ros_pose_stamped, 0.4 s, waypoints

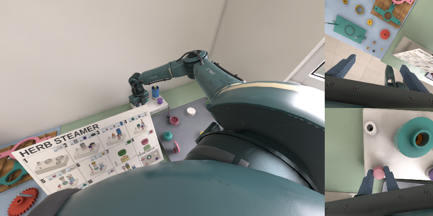R 541 -287 71, 2 1 -100, 6 -100 -1, 26. L 438 367 434, 0 0 -100, 0 -100 0, 110. Base. Head -43 46. Camera 89 -55 576, 51 -48 -72, -68 -73 0
right_pose: {position: {x: 0.5409, y: -0.2872, z: 0.0707}, orientation: {x: -0.999, y: -0.030, z: -0.011, w: 0.005}}
right_gripper: {position: 0.0265}
left_pose: {position: {x: 0.4376, y: 0.3671, z: 0.4340}, orientation: {x: -1.000, y: 0.000, z: 0.000, w: 0.000}}
left_gripper: {position: 0.1100}
base: {forward: 0.0000, left: 0.0000, turn_left: 0.000}
head: {pan: -0.749, tilt: 0.798}

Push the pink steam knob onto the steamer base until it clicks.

right_pose: {position: {x: 0.5409, y: -0.2875, z: 0.0691}, orientation: {x: -0.999, y: -0.031, z: -0.004, w: 0.004}}
right_gripper: {position: 0.0176}
left_pose: {position: {x: 0.4378, y: 0.3674, z: 0.4342}, orientation: {x: -1.000, y: 0.000, z: 0.000, w: 0.000}}
base: {forward: -0.0001, left: -0.0001, turn_left: 0.000}
